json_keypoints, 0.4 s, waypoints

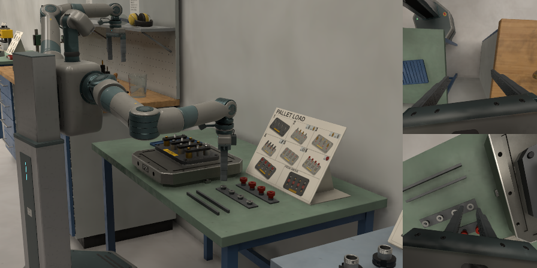R 317 -669 60, 0 1 -100, 65 76 1, 39. L 540 467 394, 0 0 -100, 0 100 0, 128. Base. Camera -980 -2135 703, 61 75 -24, 78 -63 0
{"right": {"points": [317.0, -669.7, 180.4, 297.6, -690.9, 60.3, 335.9, -646.4, 60.6]}, "left": {"points": [540.4, 467.0, 514.2, 540.2, 541.0, 394.2, 540.3, 393.0, 394.3]}, "base": [0.0, 0.0, 0.000]}

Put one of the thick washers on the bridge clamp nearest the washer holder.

{"right": {"points": [317.0, -667.3, 144.8, 297.9, -688.8, 24.6, 336.1, -644.1, 24.9]}, "left": {"points": [540.2, 467.2, 514.1, 540.1, 541.1, 394.0, 540.2, 393.1, 394.2]}, "base": [0.0, 0.1, 0.000]}
